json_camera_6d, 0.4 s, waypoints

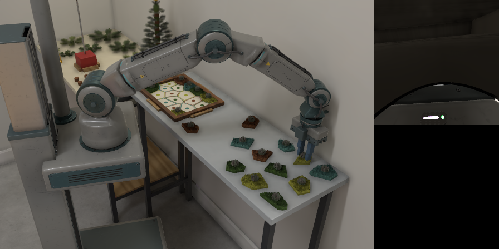R 384 96 1321, 1 84 55, 54 46 -70, 24. Camera 1621, -1 -83 -55
{"arm": {"position": [0.384, 0.096, 1.321], "rotation": [0.840, -0.302, 0.452, 0.543, 0.458, -0.704], "gripper": 0.024}}

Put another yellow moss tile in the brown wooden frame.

{"arm": {"position": [0.384, 0.086, 1.314], "rotation": [0.840, -0.304, 0.450, 0.543, 0.457, -0.704], "gripper": 0.018}}
